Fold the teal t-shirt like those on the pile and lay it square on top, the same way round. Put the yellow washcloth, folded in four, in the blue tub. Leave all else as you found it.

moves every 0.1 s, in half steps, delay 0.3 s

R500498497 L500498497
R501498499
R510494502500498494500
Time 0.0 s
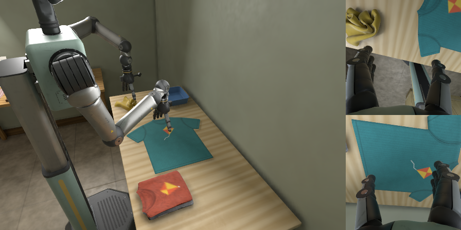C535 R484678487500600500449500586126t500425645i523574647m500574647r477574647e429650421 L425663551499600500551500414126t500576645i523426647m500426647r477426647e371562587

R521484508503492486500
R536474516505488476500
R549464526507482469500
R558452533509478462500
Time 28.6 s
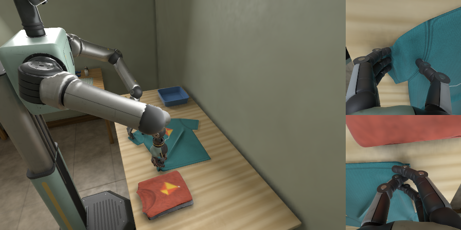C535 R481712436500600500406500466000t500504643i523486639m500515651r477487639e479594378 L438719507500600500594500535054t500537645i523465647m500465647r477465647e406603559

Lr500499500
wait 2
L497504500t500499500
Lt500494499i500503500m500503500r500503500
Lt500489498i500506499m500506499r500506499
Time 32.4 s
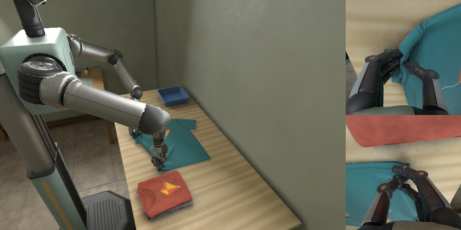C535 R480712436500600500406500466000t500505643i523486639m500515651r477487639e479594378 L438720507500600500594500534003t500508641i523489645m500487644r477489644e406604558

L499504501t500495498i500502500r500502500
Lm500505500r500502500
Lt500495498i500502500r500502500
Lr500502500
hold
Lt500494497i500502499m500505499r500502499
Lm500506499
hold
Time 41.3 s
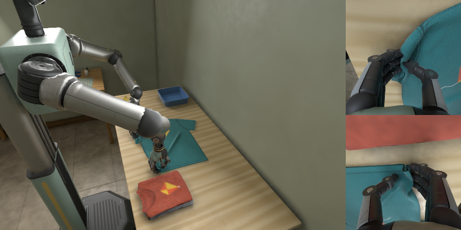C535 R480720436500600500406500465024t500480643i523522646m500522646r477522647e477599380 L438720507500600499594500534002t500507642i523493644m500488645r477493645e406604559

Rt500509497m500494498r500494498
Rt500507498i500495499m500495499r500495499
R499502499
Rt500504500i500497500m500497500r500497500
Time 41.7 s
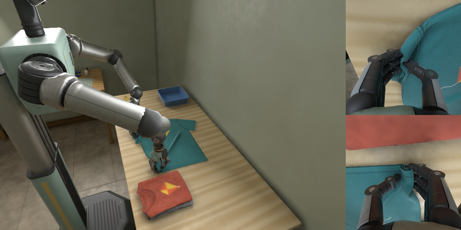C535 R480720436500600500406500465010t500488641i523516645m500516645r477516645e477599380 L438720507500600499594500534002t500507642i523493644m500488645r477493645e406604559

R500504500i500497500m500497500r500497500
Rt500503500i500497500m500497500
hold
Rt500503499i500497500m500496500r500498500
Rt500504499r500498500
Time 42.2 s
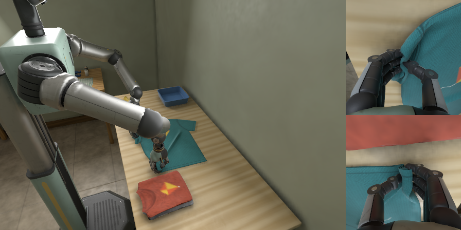C535 R480720436500600500406500465003t500492641i523513645m500513645r477512645e477599380 L438720507500600499594500534002t500507642i523493644m500488645r477493645e406604559

R500504497r500498500
Rt500504499i500498500m500495500r500498500
Rt500505498m500495499r500498499
Ri500498499m500494499
R500504497r500498499
Ri500498500
Rr500499500
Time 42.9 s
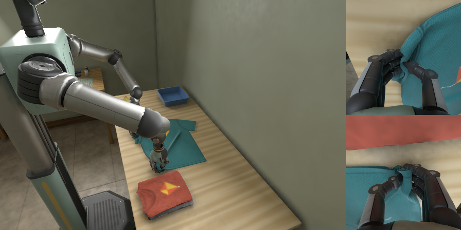C535 R480720436499600500406500465002t500493641i523508644m500513645r477508644e477599380 L438720507500600499594500534002t500507642i523493644m500488645r477493645e406604558

hold
Rr500499500
Rt500505498
hold
R499500499m500494499 L499500501
R496486496 L500486503
R492470494t500506498r500499500 L501466504
R488450492500502497500 L503444503t500494498
R483438491i500499500m500493498 L501430504
R483432491r500498500 L503424506t500494498i500501500
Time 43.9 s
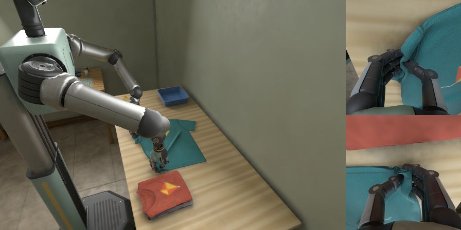C535 R480718436499600500406500466001t500493642i523507645m500513646r477507644e478597378 L439718508500600500594500535002t500507642i523493644m500488646r477493645e405602560

R485432492t500506498i500498500 L507424507497500500500t500493497m500507498r500502499
R485434495m500492498 L508426509i500502500
R486436497t500507497i500498499 L510426510496500498500
R487434498m500491497r500498499 L508426509496502498500e494454520
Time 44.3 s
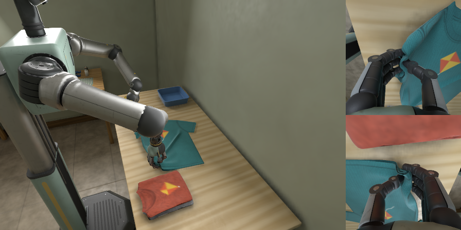C535 R477705434501600500406501466001t500494642i523507645m500513646r477507645e479590372 L440703509501600500594499534001t500507642i523493644m500487646r477493645e404594565

R489432497e507460493 L508426509496500498500
R493432498t500507497e507456490 L507426507496500498500
R497434497501500501500i500499500 L505428506494500500500
R500434500503500503500r500499500 L506426503494500500500
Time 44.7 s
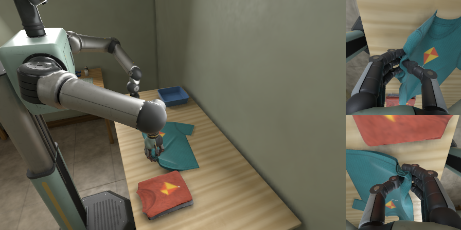C535 R474691434501600500406501466001t500494643i523505644m500513647r477506644e481582369 L442687511502600496594499534001t500506642i523495644m500487646r477494644e402584569

R500434500 L506426503493500498500r500502500e487460512
R501432499504500502500 L506424503493500498500e490440512
R500432500t500508497e499448487 L504424504493500498500e485440514
R500430500503500503500e500440492 L503424503493500498500t500493497m500508497e481456512
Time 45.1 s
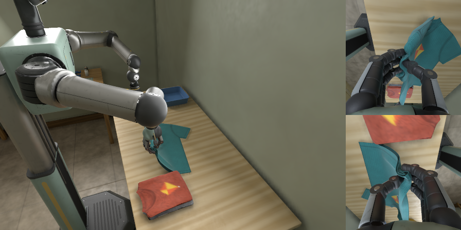C535 R474677433500600502406500466001t500494643i523505644m500513647r477505644e481574365 L444671512503600492594500534001t500506642i523495644m500487647r477494644e398576573

R501430501503500503500e497440494 L503424503492500497500e477450510
R500434500504500502500t500508496i500498500m500490497r500498500e493440493 L501426504492500497500e476446509
R500434500e493446490 L503424503493502498500i500501500e479452506
R497434497503500500500m500489497e490448490 L500426500493502498500e477452505
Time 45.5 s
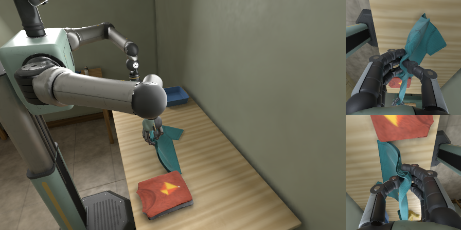C535 R475662434499600504406500466001t500495643i523505644m500513647r477505644e480562362 L445655513505599487594500534001t500506642i523495644m500487646r477494645e394564576

R496434496504500502500t500508496r500498499e486444488 L499426499494500497500e476452503
R490436495e485452484 L493428498496500498500e479460503
R485436495503500503500m500489496e485464481 L487428495496500498500m500509497e477456499
R480436494503500503500e481460479 L483428494e477452499
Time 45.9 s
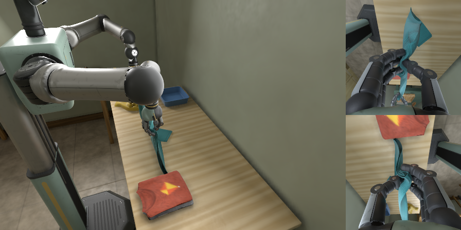C535 R475647434498600507406501466001t500495643i523504645m500513647r477504645e478550359 L446638514507598481594500534001t500506642i523495645m500487647r477494645e388553577

R476436489504498502500e477450478 L478428491497500500500r500502499e475462499
R472438488504500502500e475458476 L471430489497500500500e470464500
R469438487 L467432487497500500500e465456497
R471444489503500503500 L467438487497500500500
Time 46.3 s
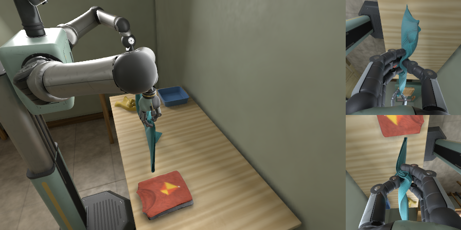C535 R472634433497599510406500466001t500495643i523504645m500513648r477504644e473540354 L443623513508597479594499534001t500506642i523495645m500487647r477494645e382544577

R474452489 L471446489497500500500
R479464492501500501500 L478458491497500500500
R485476495 L483472494
R492488497 L492486497
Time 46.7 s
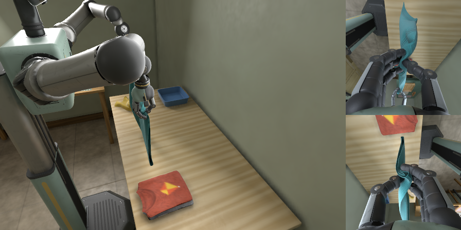C535 R466621430496599512406500466001t500495643i523504645m500513648r477504644e469535349 L436609510509597477594499534001t500506642i523495645m500487647r477495645e375537577

hold
hold
hold
hold
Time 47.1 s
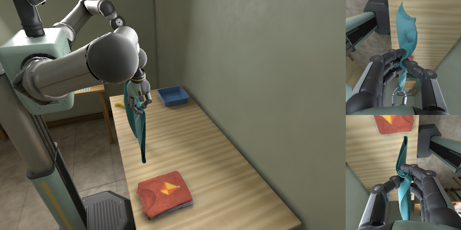C535 R463617429496599512406500466001t500495643i523504645m500513648r477504644e467534347 L434604510509597476594500535001t500506642i523495645m500487647r477495645e373536577

hold
hold
hold
hold
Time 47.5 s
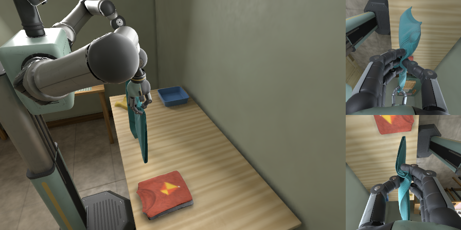C535 R463617429495599512406500466001t500495643i523504645m500513648r477504644e467534347 L434604510509597476594500534001t500506642i523495645m500487647r477495645e373536577

hold
hold
R499498499501500499500
hold
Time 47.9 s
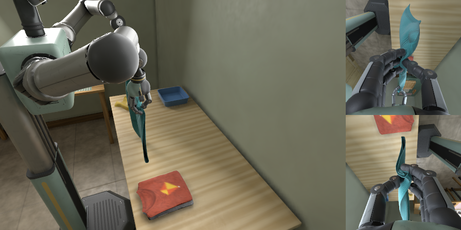C535 R463617429495599512406500466001t500495643i523504645m500513648r477504644e467534347 L434604510509597476594500534001t500506642i523495645m500487647r477495645e373536577

hold
hold
hold
hold
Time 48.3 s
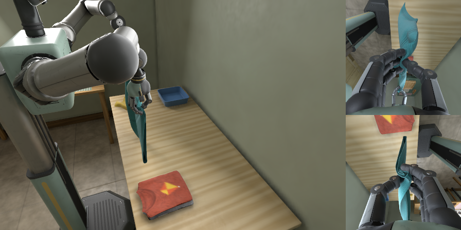C535 R463617429496599513406501466001t500495643i523504645m500513648r477504644e467534347 L434604510509597476594500534001t500506642i523495645m500487647r477495645e373536577

hold
hold
hold
hold
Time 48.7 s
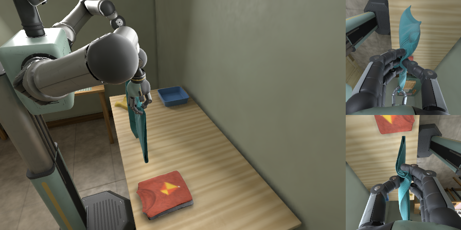C535 R463617429496599513406501466001t500495643i523504645m500513648r477504644e467534347 L434604510509597476594500534001t500506642i523495645m500487647r477495645e373536577

hold
hold
hold
hold
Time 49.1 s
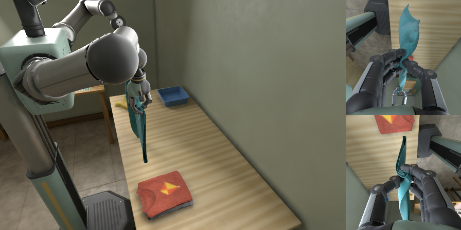C535 R463617429496599513406501466001t500495643i523504645m500513648r477504644e467534347 L434604510509597476594500534001t500506642i523495645m500487647r477495645e373536577

hold
hold
hold
hold
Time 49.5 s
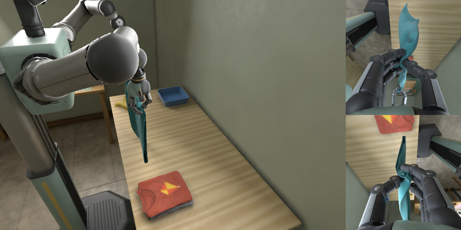C535 R463617429496599513406501466001t500495643i523504645m500513648r477504644e467534347 L434604510509597476594500534001t500506642i523495645m500487647r477495645e373536577

hold
hold
hold
hold
hold
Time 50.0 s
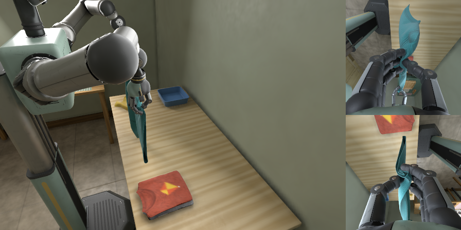C535 R463617429496599513406501466001t500495643i523504645m500513648r477504644e467534347 L434604510509597476594500534001t500506642i523495645m500487647r477495645e373536577

hold
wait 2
R508506503 L508504503
R522514509 L524514508
R538524514 L539524513501500501500
